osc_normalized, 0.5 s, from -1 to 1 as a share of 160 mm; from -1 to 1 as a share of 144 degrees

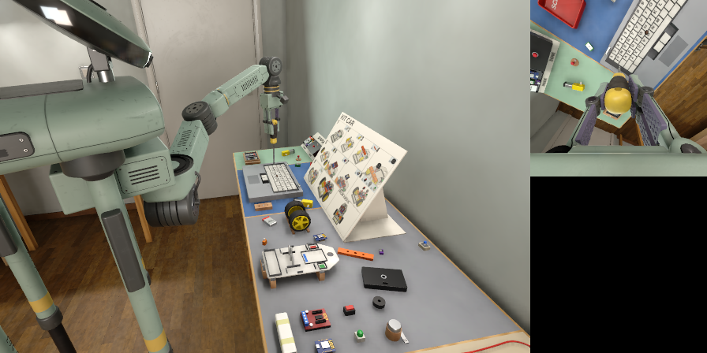R 739 368 187, 0 0 -100, -98 -21 0, 31. Base. Camera 125 -665 555, 43 79 -44, 86 -50 -5

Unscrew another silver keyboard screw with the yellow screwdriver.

[-0.001, 0.018, 0.001, 0.001, 0.002, 0.422, 0.64, 0.000, 0.000, 0.000]
